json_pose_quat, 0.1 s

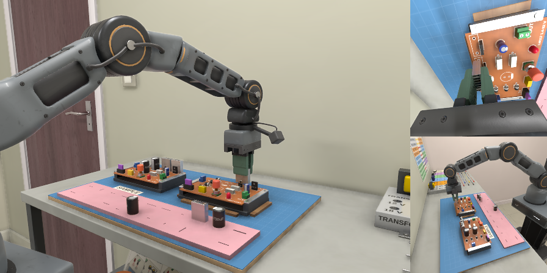R 606 -228 86, 0 0 -100, -98 18 0, 11. Base. Camera -141 -496 306, 88 44 -17, 44 -90 -1
{"arm": {"position": [0.606, -0.228, 0.086], "rotation": [0.001, 0.640, -0.769, -0.001], "gripper": 0.011}, "base": [0.000, 0.000, 0.000]}

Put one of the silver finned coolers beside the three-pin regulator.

{"arm": {"position": [0.604, -0.228, 0.086], "gripper": 0.000}}
